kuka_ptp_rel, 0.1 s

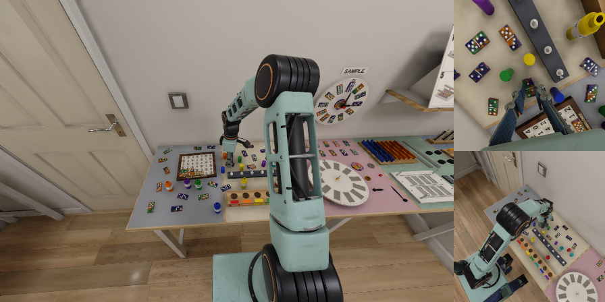R joints 0 41 13 97 -12 43 -56, 541 84 873, -1 0 -100, -96 27 1, 23. Torso joints 361. Base. Head -3 45. Camera 1 131 1500, 71 -4 -71, -5 -100 0

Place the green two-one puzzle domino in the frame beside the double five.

PTP_REL {A1 0.05, A2 -0.22, A3 0.06, A4 0.01, A5 0.05, A6 0.21, A7 -0.04}
GRIP(20.7)
